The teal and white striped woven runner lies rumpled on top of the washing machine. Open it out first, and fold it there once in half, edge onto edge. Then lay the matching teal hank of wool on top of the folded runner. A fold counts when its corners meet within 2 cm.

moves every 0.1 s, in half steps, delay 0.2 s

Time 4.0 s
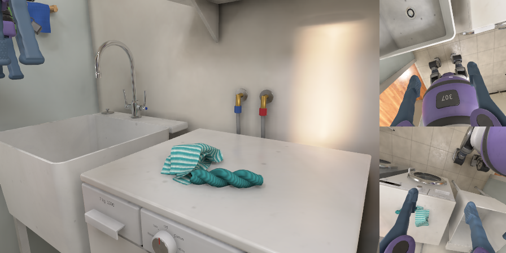C514 R428498352500600500420500560100e430447272 L380506418500600500580500440100e311453460

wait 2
R504500501502504501500
R508500501502510501500
R513500500504516501500
R517502500506522500500
R523502500506530500500
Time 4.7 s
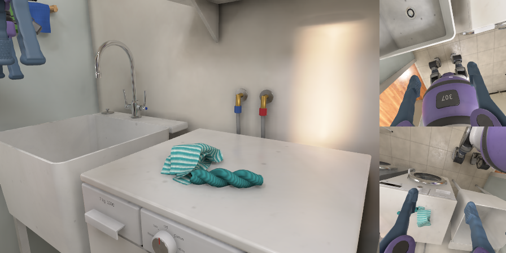C514 R429498353499600501423499564100e430448272 L380506418500600500580500440100e311453460

R527502501508536503500e506522489
R533504503509540505500e511532487
R538508501511546506500e507532486
R540510500511552506500e505532485
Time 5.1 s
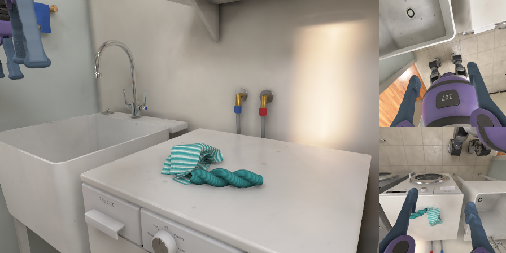C514 R435498353499600507441493580100e431451270 L380506418500600500580500440100e311453460

R542512500510556508500e509536486
R546516502509560510500e510540489
R548520502509562512500e512542491
R550524503510566514500e513544494
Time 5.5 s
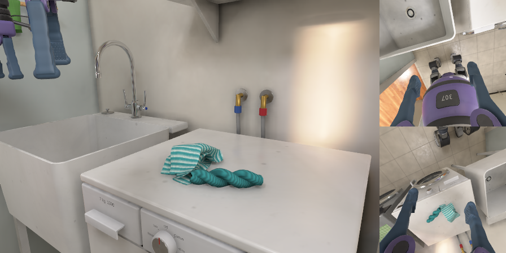C514 R444501353497599516479484596100e433459266 L380506418500600500580500440100e311453460

R551528506509570516500e514544497
R550534509507570517500e517548500
R549540511506572519500e519548507
R548544515503572520500e520548509
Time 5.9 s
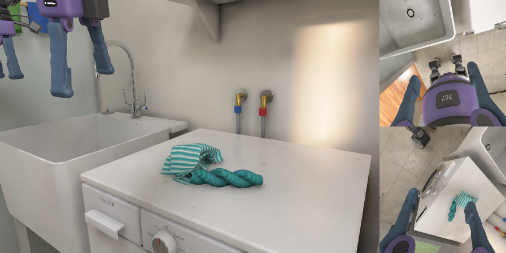C514 R454506354496597524525478594100e436469265 L380506418500600500580500440100e311453460

R546546519503572522500e524550517
R545548522501572522500e524546521
R541550527499572521500e525538526
R538552531497572520500e525536530
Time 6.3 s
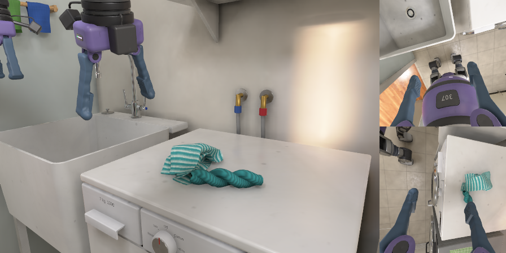C514 R466517358495595530579485560100e440480267 L380506418500600500580500440100e311453460

R537552534496572518500e526536535
R533552537494570517500e526530539 Le500500500
R531550539493566514500e527524544
R531546543492568512500e528516546
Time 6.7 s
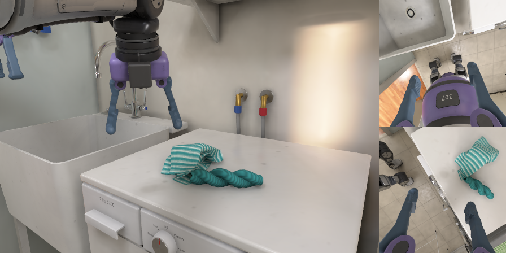C514 R474529365496596529599501510100e446489274 L380506418500600500580500440100e311453460

R528544542491566507500e524510547
R526536539492564504500e521504543
R527532537493560502500e519504547
R530526536494558498500e518494545
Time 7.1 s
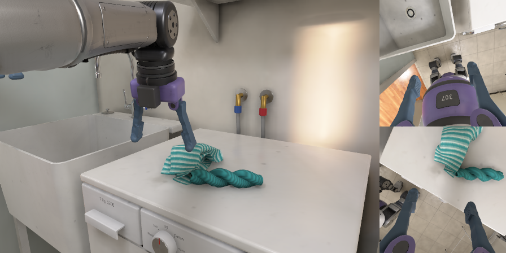C514 R481538374502597523591507460100e452493285 L380506418500600500580500440100e311453460

R528522534496556494500e517490548
R530514530496552492500e514486543
R530510528497550490500e512486543
R534504525498548487500e511486540
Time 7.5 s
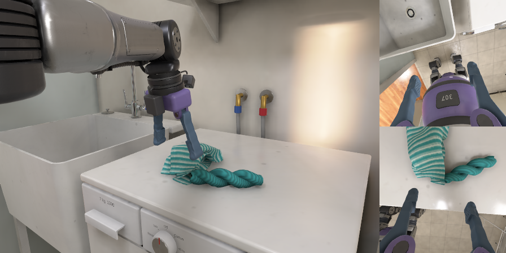C514 R488544382513598516566503425100e456492295 L380506418500600500580500440100e311453460

R533500520501544485500e508482537 Le500500500
R532494518501540485500e505480534
R531490515504536484500e505480534
R529488515504532484500e503476529
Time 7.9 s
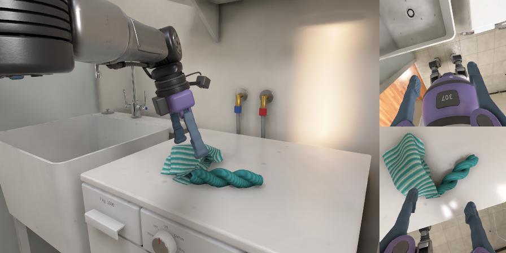C514 R495544387526596508535498407100e458488304 L380506418500600500580500440100e311453460

R526488511503528486500e501480522
R523488508505526487500e500484517
R521488506504522489500e500484517
R518488504503516491500e500488513
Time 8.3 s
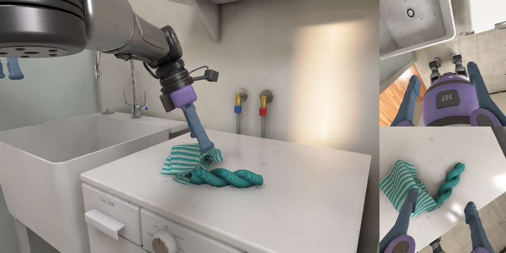C514 R501542390538592502512498401100e459484311 L380506418500600500580500440100e311453460

R513490505503510492500e500492511
R510494501502508494500e500494506
hold
R500500500
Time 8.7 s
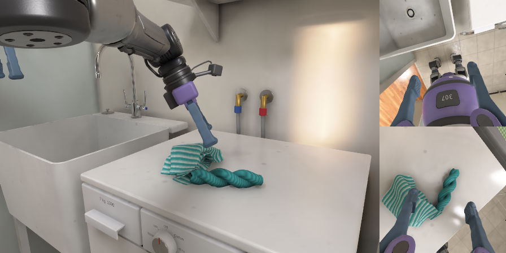C514 R505540391544590500501500400100e459481314 L380506418500600500580500440100e311453460

hold
hold
R513526492499502496500
R525550483500506494500
R530562481500506494500
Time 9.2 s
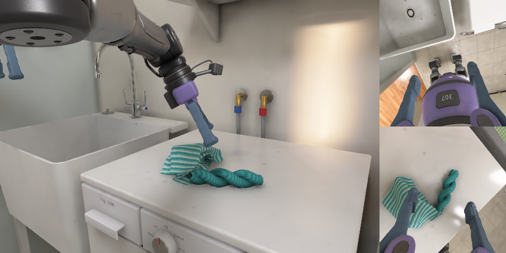C514 R506540390546589500499500400100e459481314 L380506418500600500580500440100e311453460

R528560482500506494500
R519552488
R508544494501502498500
R503538499
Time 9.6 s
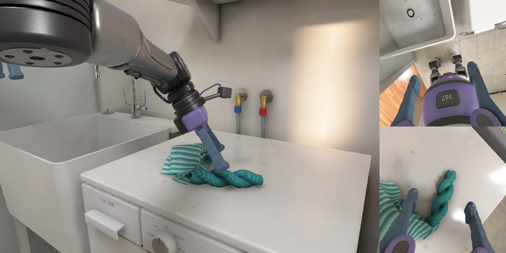C514 R512553386549587497494500400100e459485314 L380506418500600500580500440100e311453460

R500532500
R500516500
hold
hold
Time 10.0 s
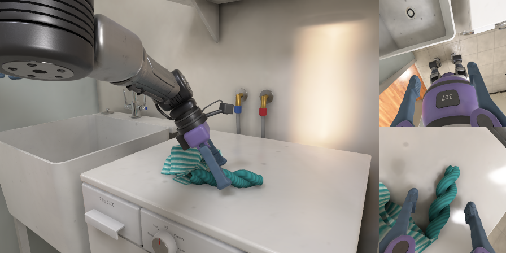C514 R512561386550587497494500400100e459489316 L380506418500600500580500440100e311453460

R500500500
hold
R500500500500500500460
R500500500500500500460
R500500500500500500460
R500500500500500500460
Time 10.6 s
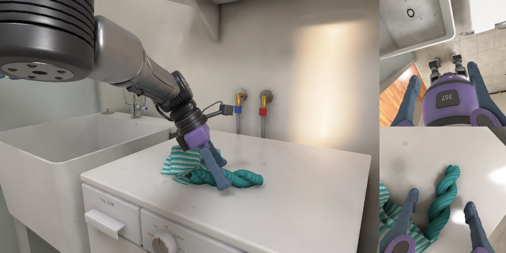C514 R513561386550587497494500400090e459489316 L380506418500600500580500440100e311453460

R500500500500500500460
R500500500500500500460
R500500500500500500490
R500498500500500500490
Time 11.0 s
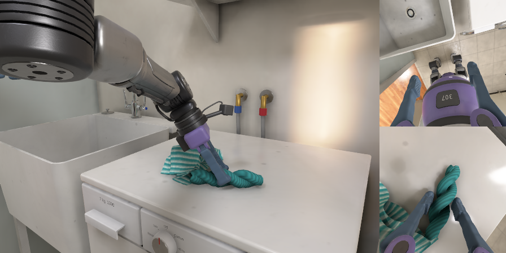C514 R513561386550587497494500400040e459489316 L380506418500600500580500440100e311453460

R500498500500500500490
R500498500500500500490
R500500500500500500490
hold
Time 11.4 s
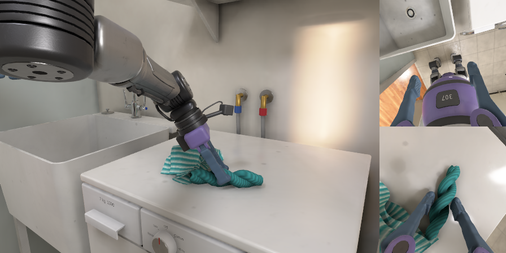C514 R513561386550587497494500400036e459489316 L380506418500600500580500440100e311453460

hold
hold
hold
R525480494500498500500
R550464486500494500500
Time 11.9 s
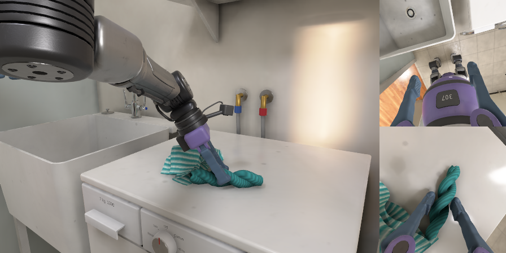C514 R513561386550587497494500400035e459489316 L380506418500600500580500440100e311453460

R553462476500482500500
R545468469501468498500e497490456
R543470464501464498500e494486451
R543474464500462500500e493492455
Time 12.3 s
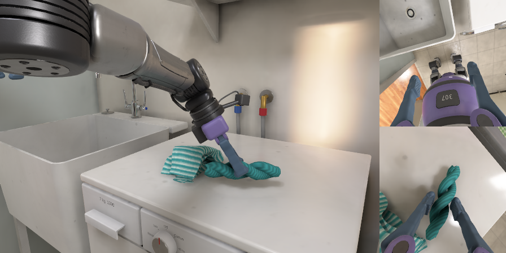C514 R522555382550587502504500400035e459488313 L380506418500600500580500440100e311453460

R546480461500462500500
R549488458500464500500
R555502454500464500500
R558510451501462498500
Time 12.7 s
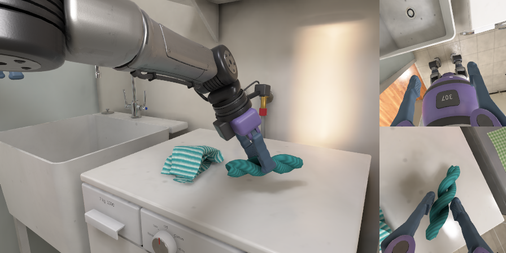C514 R532549374547587516532500405035e458486303 L380506418500600500580500440100e311453460

R558512451499464497500
R554514456499466497500
R536524470501476498500
R518536485500488500500
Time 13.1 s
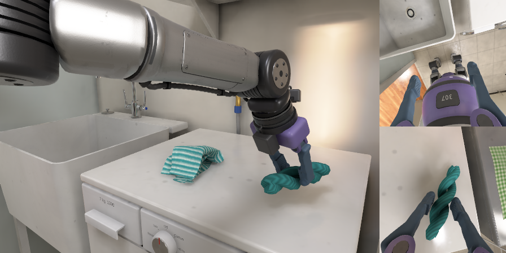C514 R545552363541587529557500418035e457489301 L380506418500600500580500440100e311453460

R506538496498496499500
R501534498
R498520499
hold
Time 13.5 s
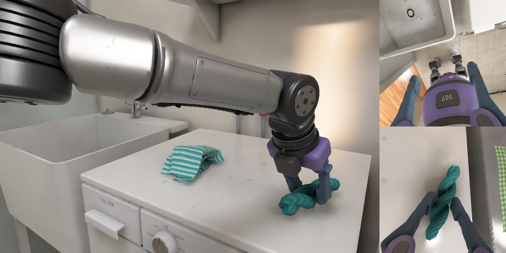C514 R549559360539587532563500423035e458494305 L380506418500600500580500440100e311453460

hold
hold
R500500500500500500535 L486500510
L469500523
L448500539
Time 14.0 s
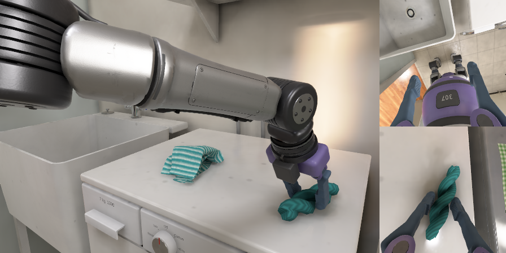C514 R548561360539587532563500423035e458495306 L380506418500600500580500440100e311453460

R498494499 L434500549
R497468497 L427500555
R492438497 L425500554e415506529
R480418501500496500500 L435500545
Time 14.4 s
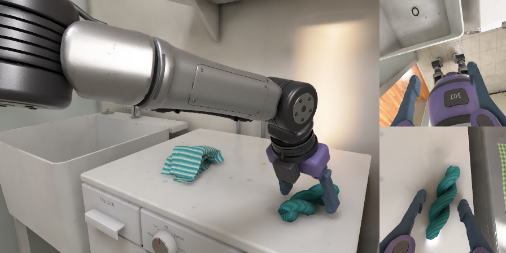C514 R548560360539587532563500423070e458494305 L369506426501600500580500440100e300454466

R467414509500492500500 L452500534
R448438532503486499500 L476500519
R427464555503478497500 L494498506
R420476563503474497500
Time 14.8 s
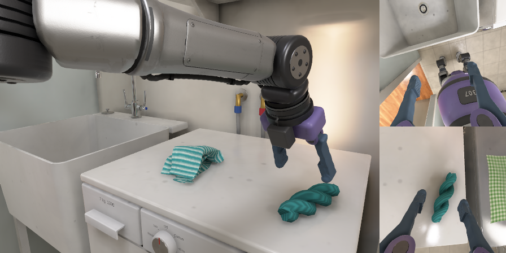C514 R545546360538586533565500424070e456488298 L356506435501600500580499440100e283457472

R418478564505474498500 L500500500
R417482566504476499500
R417486566503476499500e497492497
R419494567503476499500e501490504
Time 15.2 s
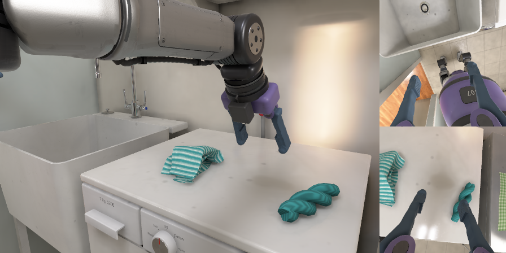C514 R529538371534585540576500436070e454487291 L354506437500600500580500440100e282457472

R419498567503478499500
R418500568502480501500
R419502567502480501500
R421502565502478501500
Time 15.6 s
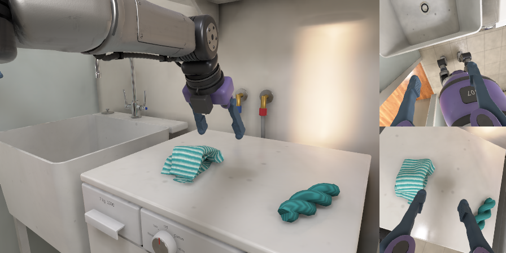C514 R509535388527583549588499452070e454486291 L354506437500600500580500440100e282457472

R427500561503480499500
R439500551503484499500
R455500537502488501500
R476498519
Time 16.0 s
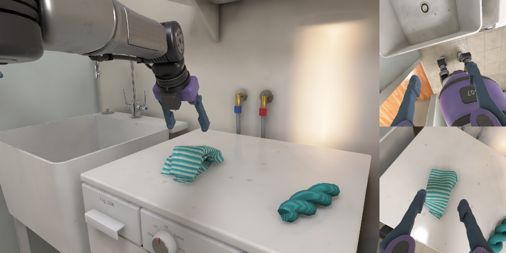C514 R491535403520582553594499466070e456486297 L354506437500600500580500440100e282457472

hold
R500500500
hold
R502504501500498500480
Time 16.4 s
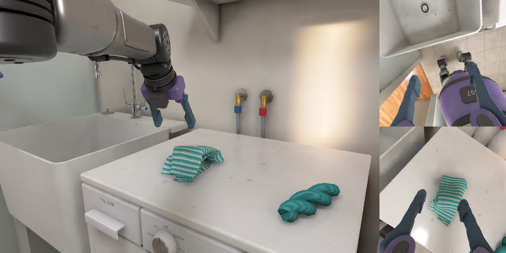C514 R485535408517582555596500471070e457486300 L354506437500600500580500440100e282457472

R509526510500494500500
R515548516500490500500e505502523
R515554516500492500500e506506525
R511542510500494500500
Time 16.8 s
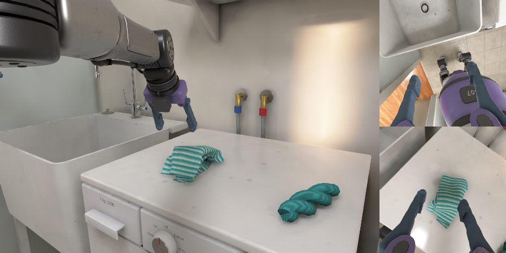C514 R486539409515582555597500474070e457486301 L354506437500600500580500440100e282457472

R505536504
R502534501
R500534500
R500528500
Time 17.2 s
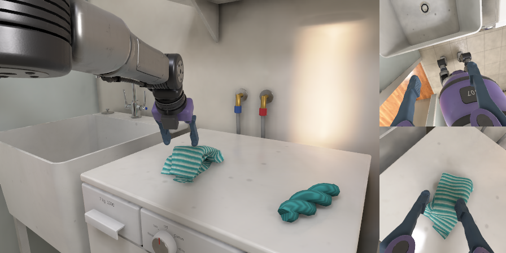C514 R488549411512582556598500478050e458488305 L354506437500600500580500440100e282457472

R500518500
hold
hold
hold
